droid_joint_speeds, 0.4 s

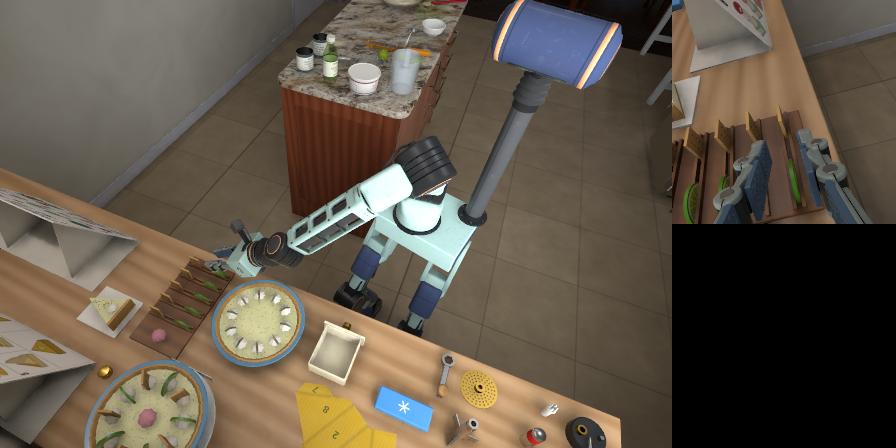R joints -20 39 -47 110 127 -22 109, 523 -347 97, 19 -76 -62, -97 -24 0, 28. Torso joints 301. Base. Camera 806 234 979, -51 -35 -78, -60 80 3

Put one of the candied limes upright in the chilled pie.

[0.00, 0.02, 0.00, 0.00, 0.00, 0.02, 0.02, 0.79, 0.000, 0.000, 0.000, 0.000]
